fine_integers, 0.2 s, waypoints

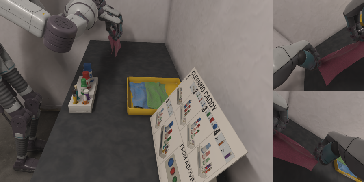R 659 134 178, 15 0 -99, 99 -2 15, 0, tips 24 46 152, 37 58 154, 7 56 152. L 650 335 175, 14 1 -99, -99 1 -14, 0, tips 24 -58 151, 30 -78 153, 5 -66 154. Base. Camera 716 -1167 611, 6 84 -54, 100 -4 6
65878,13424,17765,21631,21277,1684,0,2363,4639,15177,3685,5846,15361,692,5638,15228,64974,33510,17468,-21385,21507,-1431,0,2362,-5840,15103,3035,-7803,15300,530,-6626,15355,0,0,0

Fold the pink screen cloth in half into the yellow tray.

68562,11378,18410,21514,21145,2078,0,2485,7237,14079,2810,4406,14660,677,5108,14892,67702,31515,18021,-21194,21298,-1839,0,2527,-8158,14007,2972,-6389,14801,694,-5716,14902,-11,10,1
